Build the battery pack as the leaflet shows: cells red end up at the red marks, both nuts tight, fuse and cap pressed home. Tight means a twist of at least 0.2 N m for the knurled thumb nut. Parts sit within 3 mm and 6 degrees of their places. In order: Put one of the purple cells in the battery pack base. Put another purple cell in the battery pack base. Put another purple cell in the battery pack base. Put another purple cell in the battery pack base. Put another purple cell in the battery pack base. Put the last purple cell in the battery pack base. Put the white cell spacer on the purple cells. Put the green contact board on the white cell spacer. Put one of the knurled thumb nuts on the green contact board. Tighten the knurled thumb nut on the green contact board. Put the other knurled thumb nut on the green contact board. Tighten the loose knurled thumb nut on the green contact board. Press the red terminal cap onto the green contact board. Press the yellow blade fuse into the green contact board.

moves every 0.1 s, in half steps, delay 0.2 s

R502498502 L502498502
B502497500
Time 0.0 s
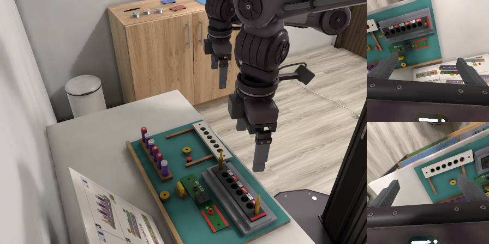C538 R520624467500600500511500401110e605586486 L526608369500600500511500401110e577510324

B507488500
B513477500
B519467500
B525458499
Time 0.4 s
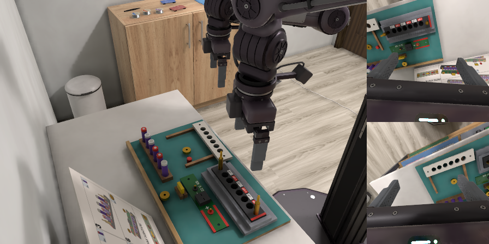C538 R518623470500600501511501401110e601586491 L524608372500600501511501401110e574510329

B529451499
B531448500
B531448500
B529450500
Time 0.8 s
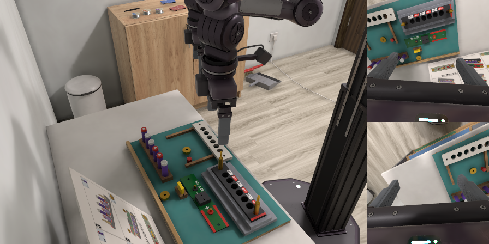C538 R502624492500600500511500401110e586586510 L508608394500600500511500401110e558510349

B527454500
B524460500
B518468500
B512479500
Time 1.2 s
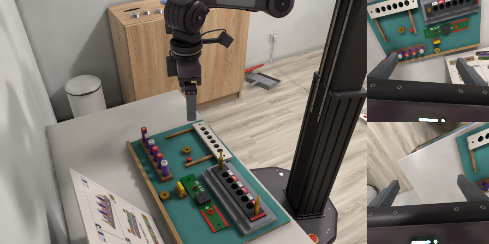C538 R488624511500600500511500401110e572586530 L494608413500600500511500401110e545510367

B506490500
hold
hold
hold
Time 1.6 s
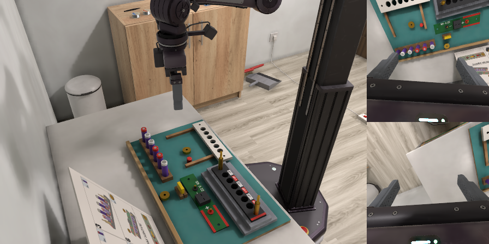C538 R484624516500600500511500401110e569586535 L490608418500600500511500401110e541510373

hold
hold
hold
hold
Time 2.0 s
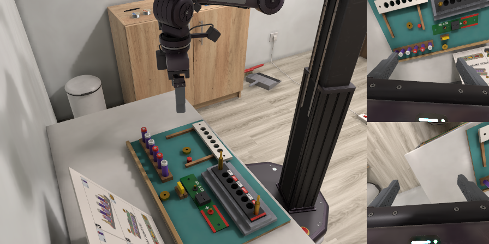C538 R484624515500600500511500401110e568586535 L490608417500600500511500401110e541510373

hold
R504498500 L504498500
R502504502e494506500 L502504502e494506502
R500520504e494520500 L502518504e494522502
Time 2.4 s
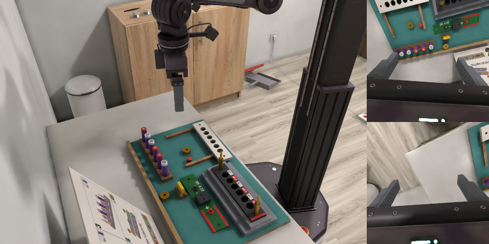C538 R484624516500600500511500401110e568586535 L490608417500600500511500401110e541510373

R500536504e494534500 L500536504e496536502
R500546502e496540502 L500546502e494544502
R502546500e496540504 L502546502e496544502
R504542502e496540502 L502540502e496542502
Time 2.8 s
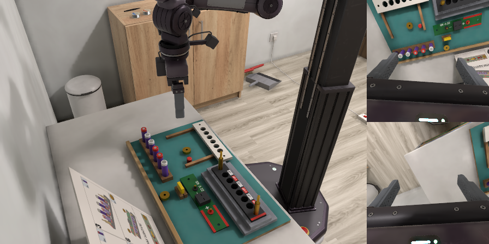C538 R484631516500600500511500401110e568593536 L490616418500600500511500401110e540517373

R504538502e496540500 L504536502e496540502
R502532502e494540496 L504532502e498538502
R500520502e493534492 L502520502e498530502
R500506502
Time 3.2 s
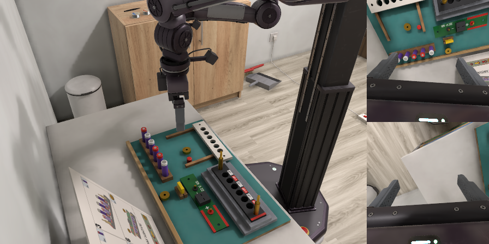C538 R484640516500600500511500401110e568602536 L490625418500600500511500401110e541526373

hold
hold
hold
hold
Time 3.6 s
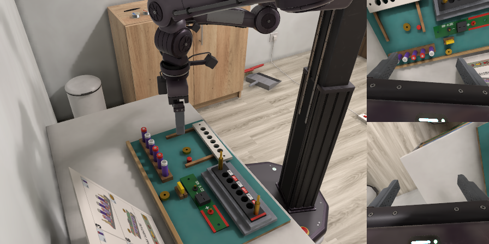C538 R484641516500600500511500401110e568604535 L490625417500600500511500401110e541527373

L486512505500520500460
L470524508500542500460
L462534509500556500460
L461542509500566500500
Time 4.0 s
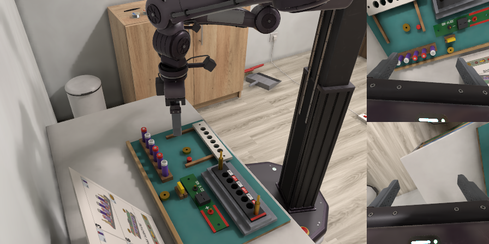C538 R484641516500600500511500401110e568604535 L486628418500600500495500400110e538528375

L462548509500570502460e456508535
L468554506498570502460
L476556504498572502460
L484558505500570502462
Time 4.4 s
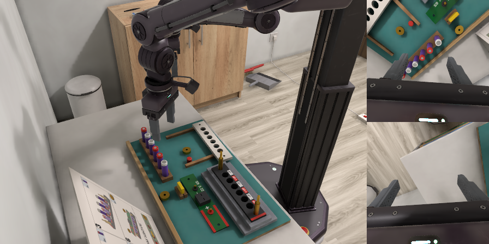C538 R484641516500600500511500401110e568604535 L478639419501600500446500416070e529531383

L490556505500566502500
L494552502500556500500
L498536502500534500500
L502518502
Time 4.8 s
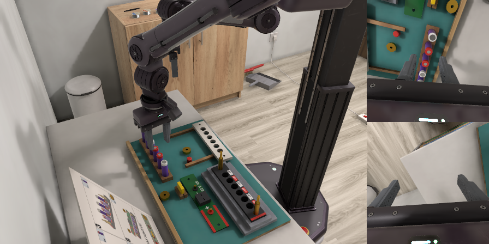C538 R484641516500600500511500401110e568604535 L475652420501600500412501452032e523536389

hold
hold
hold
L500498502
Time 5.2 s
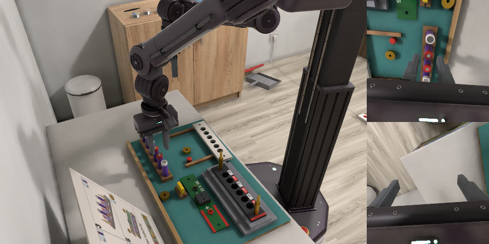C538 R484641516500600500511500401110e568604535 L475655420500600500410500457032e523537389

L500502502
L500516500
L500530500
L502540502
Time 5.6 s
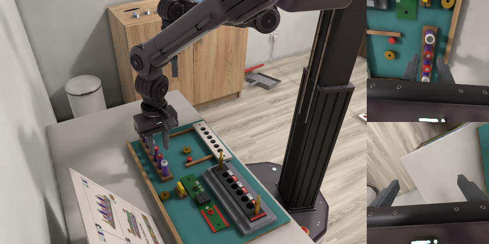C538 R484641516500600500511500401110e568604535 L474657420500600500410500457032e523538390

L502540502
L502528502
L502512502
L502502502
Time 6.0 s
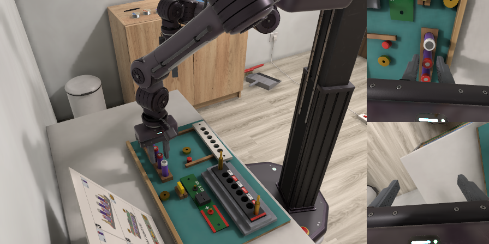C538 R484641516500600500511500401110e568604535 L474665420500600500410500457032e522543393

hold
L502498500500500502468
hold
hold
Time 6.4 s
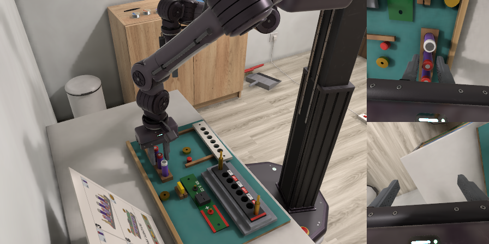C538 R484641516500600500511500401110e568604535 L474666420500600500410500457032e522544393

hold
hold
hold
L502496502
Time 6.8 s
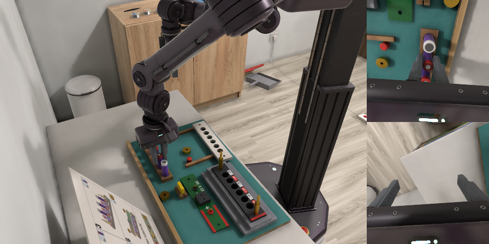C538 R484641516500600500511500401110e568604535 L474666419499600500410500457017e522544393

L502482502
L502464502
L502448502
L506440502
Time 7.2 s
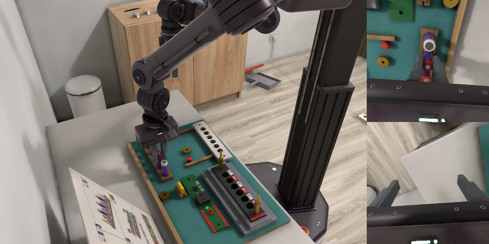C538 R484641516500600500511500401110e568604535 L474662419499600500410499457017e523541391

L514430499e511456479
L531428490
L561450478e545476451
L586478468e566500439
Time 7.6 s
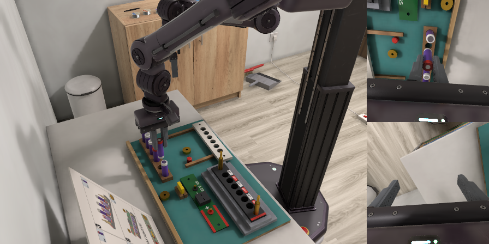C538 R484641516500600500511500401110e568604535 L478647418499600500410499457017e527532384

L598496463e572508443
L602500463e583514446
L602500463e589512452
L600502463
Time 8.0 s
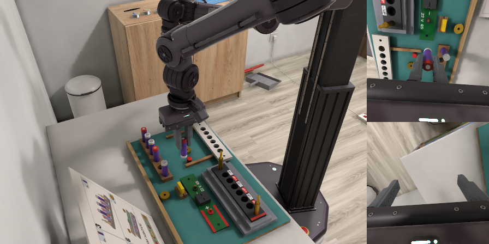C538 R484641515500600500511500401110e568604535 L498645410499600500410499457017e545533371

L596508465
L590518470e583512478
L565534478e549516491
L535548488
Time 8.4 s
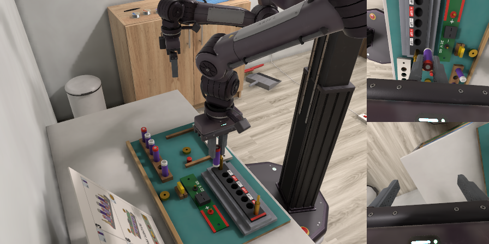C538 R484641516500600500511500401110e568603535 L519647402499600500410499457017e566534363

L514540497
L502524502
hold
hold
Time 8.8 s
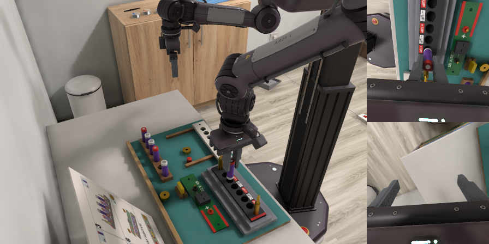C538 R484641516500600500511500401110e568604535 L524656401500600500410500457017e566537363

hold
hold
hold
L500498504
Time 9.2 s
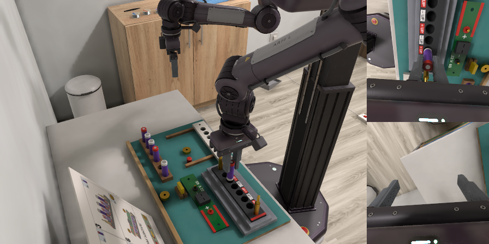C538 R484641516500600500511500401110e568604535 L524656400499600500410499457017e566537363

hold
hold
hold
L502502500
L502508500
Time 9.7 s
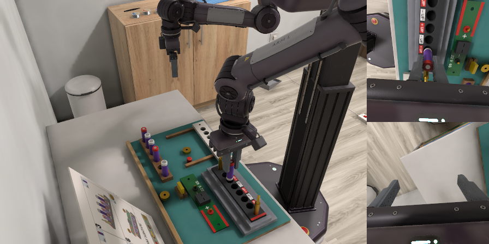C538 R484641516500600500511500401110e568604535 L524656401499600500410500457017e566537363

L502512502
L502514502
L502516502e490512505
L502516502e492514505
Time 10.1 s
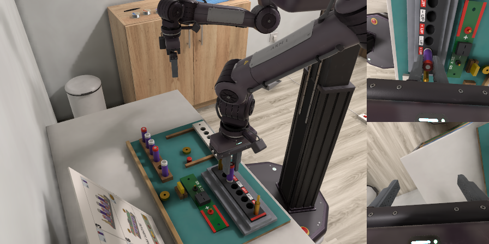C538 R484641516500600500511500401110e568604535 L524659400500600500410500457017e564538363

L502508502e496508502
Le496506502
hold
hold
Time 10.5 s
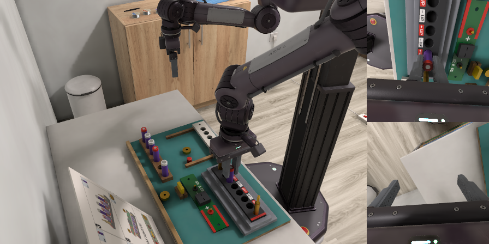C538 R484641516500600500511500401110e568604535 L524661401499600500410499457017e564539364

L502498502500500498515
hold
hold
hold
hold
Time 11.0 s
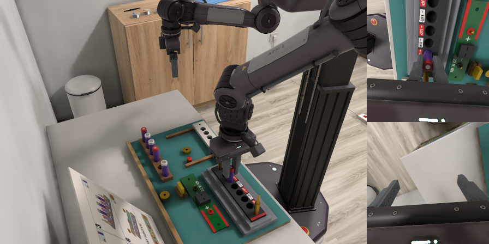C538 R484641516500600500511500401110e568604535 L524661400500600500410500457017e564539364

hold
L500488502
L500468502
L494446504
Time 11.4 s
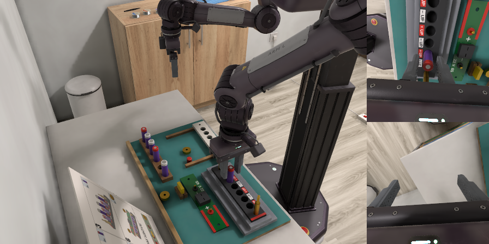C538 R484641516500600500511500401110e568604535 L524661401500600500410500457032e564539364

L485430511
L462440525
L432470539
L413494546
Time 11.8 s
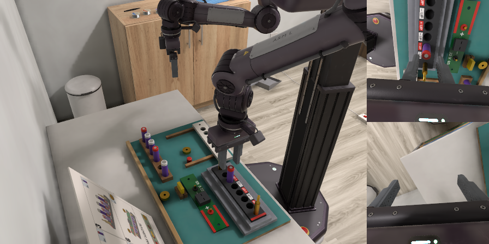C538 R484641516500600500511500401110e568604535 L521649402500600500410500457032e566536363

L405502551
L403504553e401512549
L407504552e407508554
L407504550
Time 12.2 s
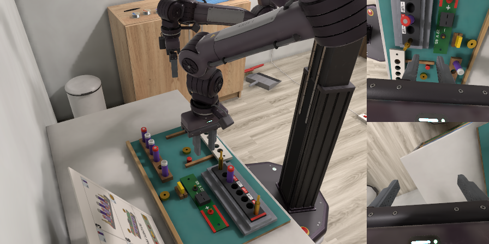C538 R483641516500600500511500401110e568604535 L501647412501600500410501457032e545539371

L407504550
L415516548
L428538539
L454556527
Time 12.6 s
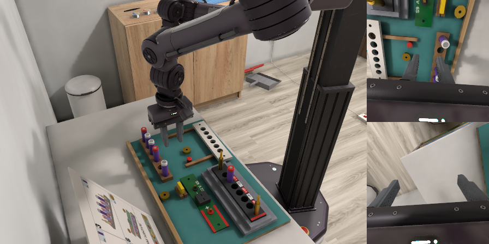C538 R484641516500600500511500401110e568604535 L480649423501600500410501457032e527542385

L481564511
L498556502
L504536498
L504516500
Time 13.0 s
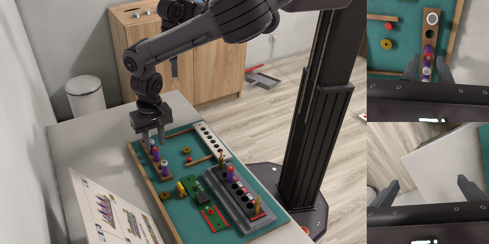C538 R484641516500600500511500401110e568604535 L471662428501600500410501457032e522550395

hold
hold
hold
hold
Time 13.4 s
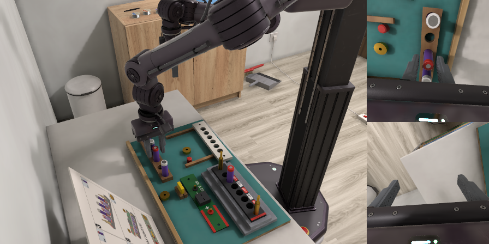C538 R484641516500600500511500401110e568604535 L471665428500600500410500457032e522552396

hold
L504498500
hold
hold
hold
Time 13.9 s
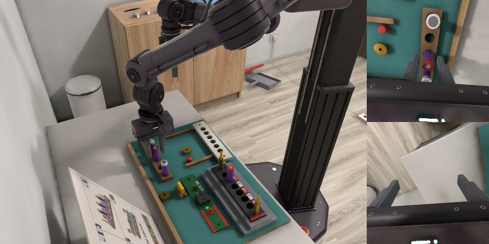C538 R484641516500600500511500401110e568604535 L471665427500600500410500457032e522552395

L502498502500500500468
hold
hold
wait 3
L502488502
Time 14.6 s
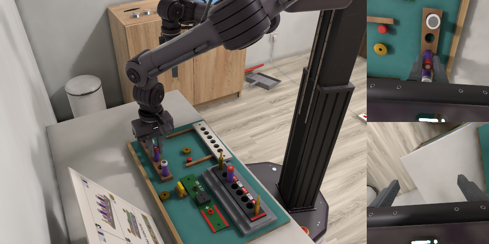C538 R484641516500600500511500401110e568604535 L471665427500600500410500457017e522552396

L502472502
L504454500e499472488
L506444498
L523442488
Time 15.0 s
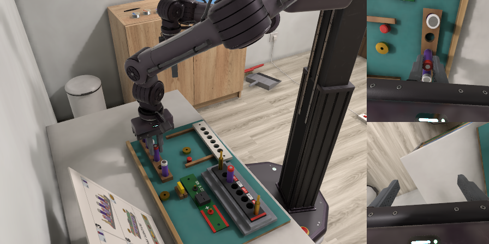C538 R484641516500600500511500401110e568604535 L471662427500600500410500457017e523548393

L548446473
L569456455
L587470446
L592480442
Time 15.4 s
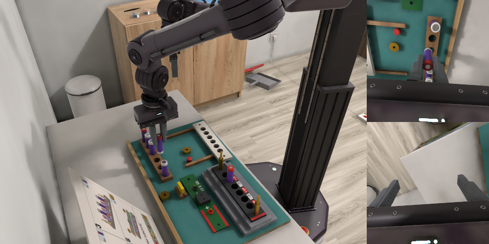C538 R484641516500600500511500401110e568604535 L478649423500600500410500457017e531541382

L590482442e578478445
L590482444e585478450
L591482446e591480456
L593482446
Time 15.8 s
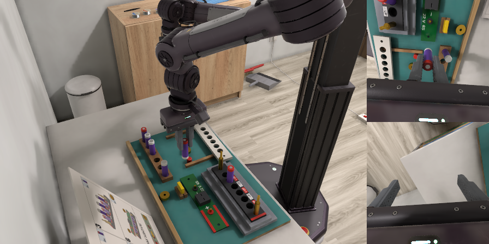C538 R484641515500600500511500401110e568604535 L498645409500600500410500457017e550537368

L592482444
L587498446
L579524451
L560546464
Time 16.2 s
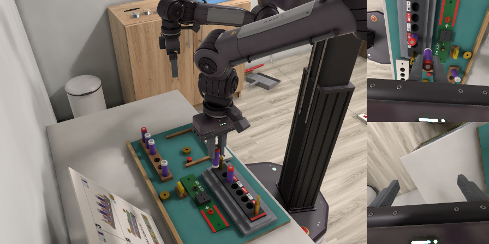C538 R484641516500600500511500401110e568604535 L518642397500600500410500457017e574534361

L531558480
L512552493
L502532500
L502514502498500502500
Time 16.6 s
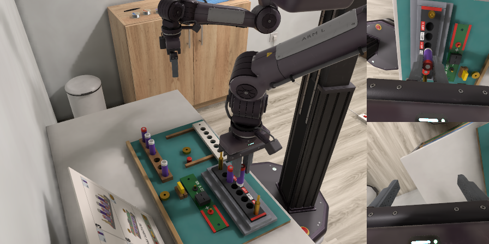C538 R484641516500600500511500401110e568604535 L529652390501600500410501457017e577535361

hold
hold
hold
hold
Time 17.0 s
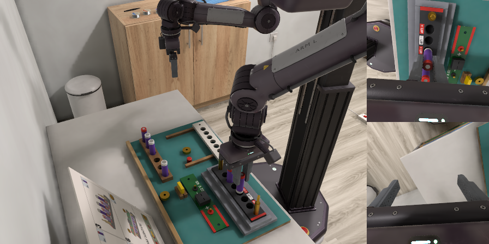C538 R484641516500600500511500401110e568604535 L529656389500600500410500457017e577535361

hold
hold
L498498504
hold
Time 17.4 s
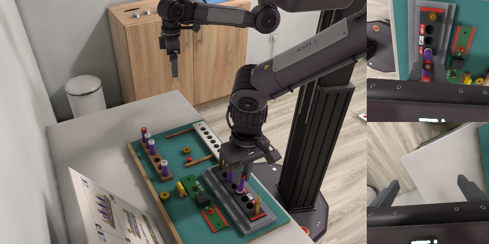C538 R484641516500600500511500401110e568604535 L529656389500600500410500457017e577536361

hold
hold
L502502502
L502508502
